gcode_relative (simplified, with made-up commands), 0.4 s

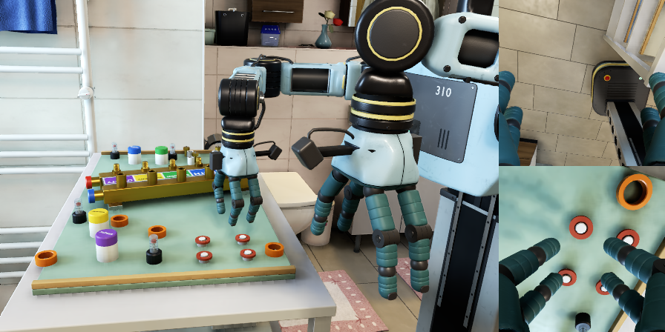R 478 -80 84, 0 0 -100, -9 100 0, 37, tips 19 -26 131, 19 27 131, -19 26 131, -19 -27 131. L 472 311 207, 0 0 -100, 0 -100 0, 112, tips 19 66 131, 19 -66 131, -19 -66 131, -19 66 131. Base. Camera 743 657 432, -35 -88 -31, -93 35 4

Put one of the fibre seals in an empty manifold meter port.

T1 G91 G1 X1.5 Y0.7 Z-18.8 A0.0 B-0.2 C4.3 S37.3
